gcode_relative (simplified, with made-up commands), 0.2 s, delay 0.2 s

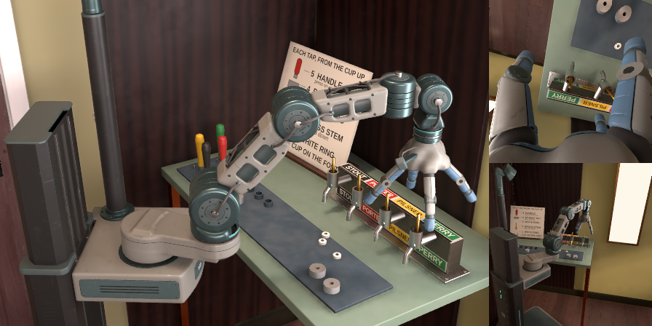R 681 11 199, 0 0 -100, -7 100 0, 160, tips 0 -92 158, 116 0 145, 0 90 159, -116 0 145. Base. Camera 382 -1356 1011, -6 88 -46, 100 6 -2

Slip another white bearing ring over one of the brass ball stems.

G91 G1 X0.0 Y0.0 Z2.2 A0.0 B0.0 C0.0 S147.6
M100 (thumb) 0.0 12.3 0.1
M100 (middle) 0.0 -12.4 -0.4
M100 (ring) -1.4 0.0 -0.4
